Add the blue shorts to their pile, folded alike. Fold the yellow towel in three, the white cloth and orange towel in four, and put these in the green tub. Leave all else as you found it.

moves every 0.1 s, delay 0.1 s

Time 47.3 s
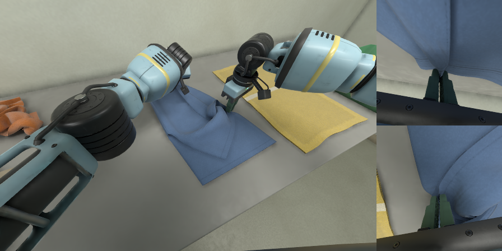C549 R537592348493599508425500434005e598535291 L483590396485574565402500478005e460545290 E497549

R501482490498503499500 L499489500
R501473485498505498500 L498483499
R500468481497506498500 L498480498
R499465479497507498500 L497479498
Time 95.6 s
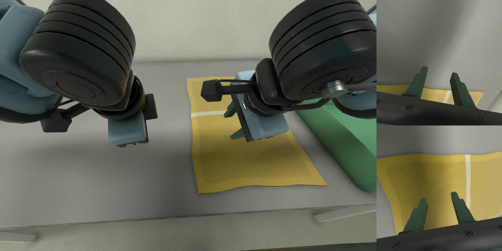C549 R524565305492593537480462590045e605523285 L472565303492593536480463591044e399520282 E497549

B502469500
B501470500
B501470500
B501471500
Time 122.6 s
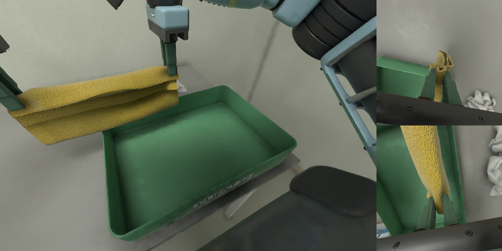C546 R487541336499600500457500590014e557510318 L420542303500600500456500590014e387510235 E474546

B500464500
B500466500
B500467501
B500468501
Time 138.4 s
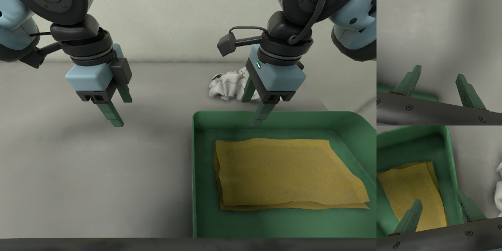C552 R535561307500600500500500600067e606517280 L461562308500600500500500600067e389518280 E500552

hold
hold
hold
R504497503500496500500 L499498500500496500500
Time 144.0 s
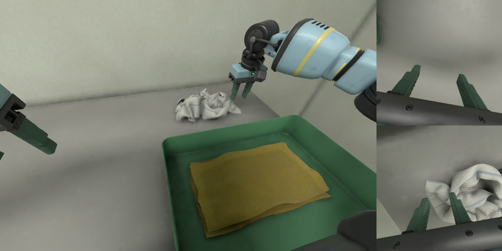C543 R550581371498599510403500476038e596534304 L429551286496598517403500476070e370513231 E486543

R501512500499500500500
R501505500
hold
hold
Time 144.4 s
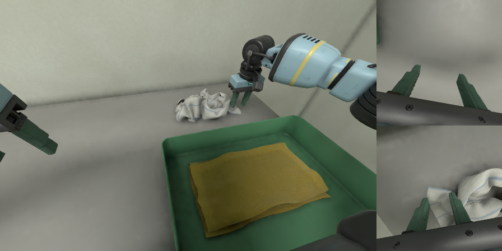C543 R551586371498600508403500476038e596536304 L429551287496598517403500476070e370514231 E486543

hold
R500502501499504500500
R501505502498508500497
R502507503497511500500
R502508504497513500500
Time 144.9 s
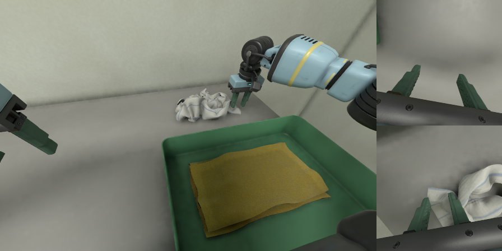C543 R551588372498600506401499486035e594537305 L429551287496598517403500476070e370514231 E486543

R501510504496515499500
R501511503496515499500
R501510502497512500500
R501510502498509500500
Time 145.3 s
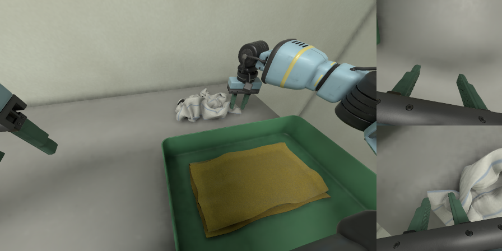C543 R552593374500600501400500508035e590539306 L429551287496598517403500476070e370514231 E486543

R500510501499505500500
R499510501
R500508500
R500505500
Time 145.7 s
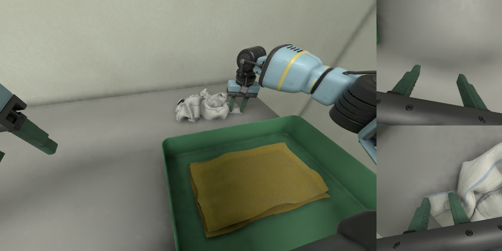C543 R552596374500600500401500511035e589541307 L429551287496598517403500476070e370514231 E486543

R500503500
R500502500
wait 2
R500502500500500500490
hold
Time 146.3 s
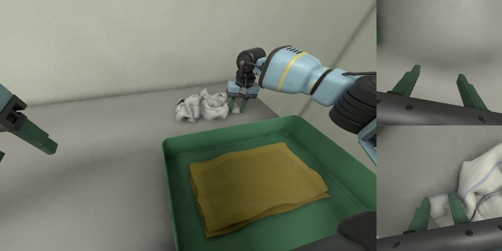C543 R551596374500600500401500511025e590541307 L429551287496598517403500476070e370514232 E486543

R501502500
hold
R501502500499500500491
hold
hold
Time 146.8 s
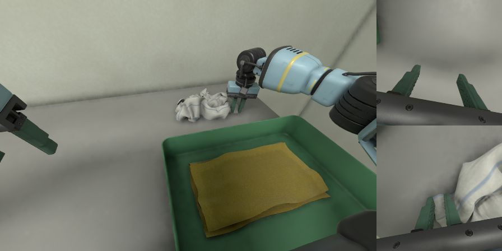C543 R552596374499600500401499511017e589541307 L429551287496598517403500476070e370514232 E486543

hold
R500502500500500499492
R500502500500500499492
R500502500500500500495
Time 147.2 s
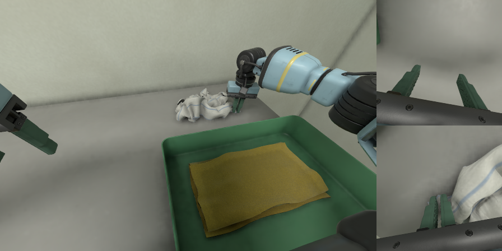C543 R551596374500600500401500511007e589541307 L429551287496598517403500476070e370514232 E486543

hold
hold
hold
hold
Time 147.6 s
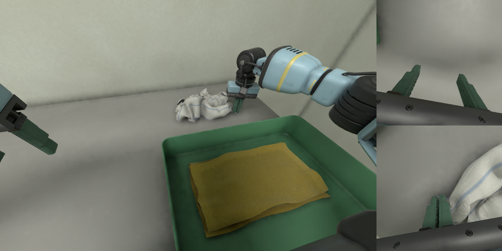C543 R551596374500600500401500511002e589541307 L429551287496598517403500476070e370514232 E486543

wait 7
R497492499501499499500
R492480498502498499500
R487467497504497500500
R484459496505496500500
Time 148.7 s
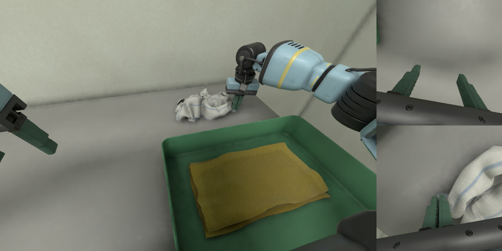C543 R548589373500600503400500509002e590537307 L429551286496598517403500476070e370514231 E486543

R483455496506496500500
R482455496506496500500
R482457496507497500500e496477498
R481456496508496500500
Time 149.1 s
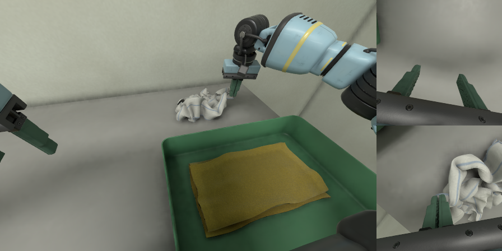C543 R541570372500599513400499503002e589528306 L429551287496598517403500476070e370514231 E486543

R481456495509496500500
R482457495510496500500
R481457494512496501500
R480456494512496501500
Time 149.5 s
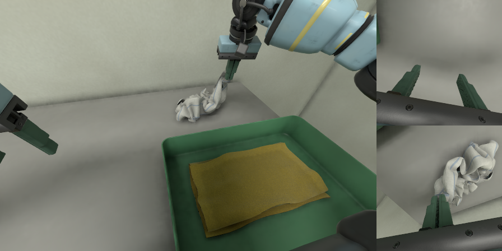C543 R532549369498595530400499496002e588520304 L429552287496598517403500476070e370514231 E486543

R480456494512495501500
R481457494512495501500
R482457494512496501500
R481457494511496501500
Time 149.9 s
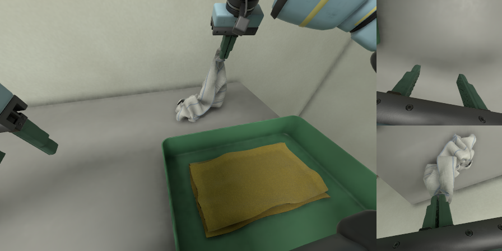C543 R524532367495589544400499490002e586512302 L429552287496598517403500476070e370514231 E486543

R482457494511496501500e492478492
R483456494512496501500
R484456493513496502500
R485456493513496503500
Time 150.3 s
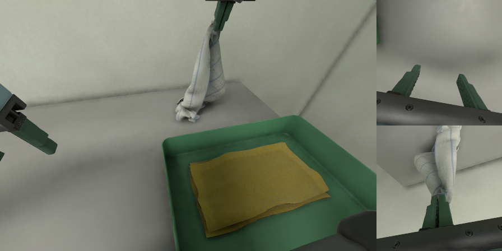C543 R516511364489579561401499484002e583503299 L429551286496598517403500476070e370514231 E486543

R485456493512496503500e492491497
R485456493512496503500e491493498
R486456493513496503500e491493498
R487454492513497503500e490492497
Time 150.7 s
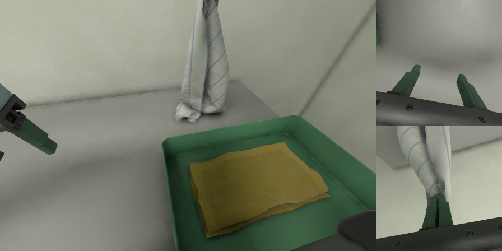C543 R510492361482566573403499478002e579499297 L429551286496598517403500476070e370514231 E486543

R488454491512497503500e489490496
R487455490512496503500e489492497
R488455490513496503500e489493497
R489455491513497504500e487494498
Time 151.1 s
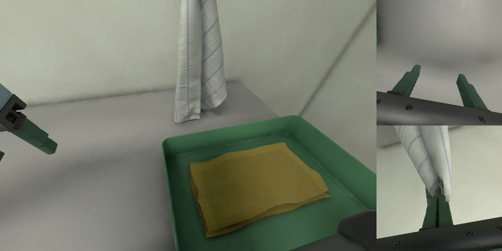C543 R505472357476551583404499472002e574496296 L429551286496598517403500476070e370514231 E486543

R490455490513497504500e488492496
R490456490512497503500e487491495
R492465492510497502500e488494497
R494476495507498502500e492497498
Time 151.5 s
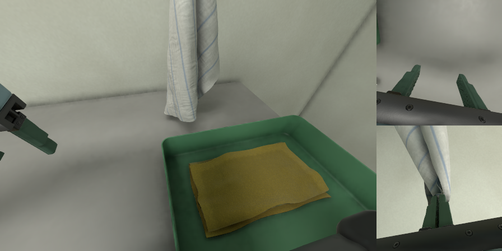C543 R501456354471537588405500469002e568492294 L429551286496598517403500476070e370514232 E486543

R497488498
hold
hold
hold
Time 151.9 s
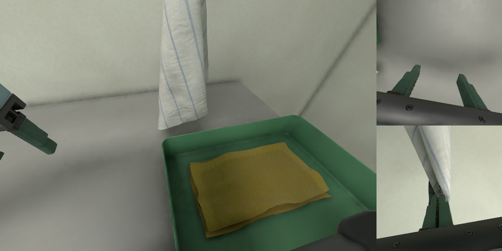C543 R500453353470534589405500468002e567492294 L429551286496598517403500476070e370514231 E486543

hold
hold
hold
E500499
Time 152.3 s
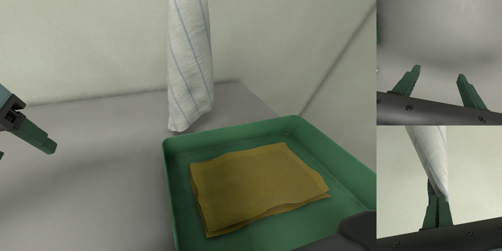C543 R500453353470535589405500468002e567492294 L429551286496598517403500476070e370514231 E486543

E504484
E512455
E521423
E527401
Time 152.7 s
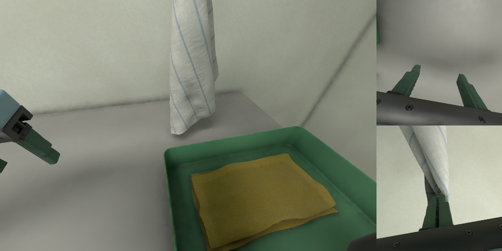C535 R505457351474535590404500472002e570495289 L431554288497598517402500480070e371517235 E488535

E528399
E523418
E514450
hold
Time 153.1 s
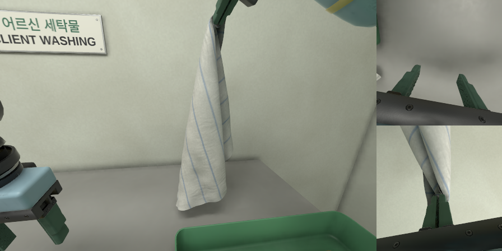C513 R519466349484535592402500483002e576504280 L438563294498598517400500491070e372526248 E494512

hold
hold
hold
hold
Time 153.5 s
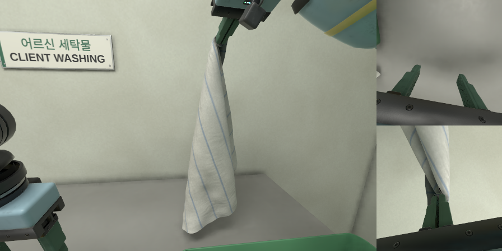C512 R519466349484535592401500483002e576504280 L439564294499598517400500492070e372527249 E494512

hold
hold
hold
hold
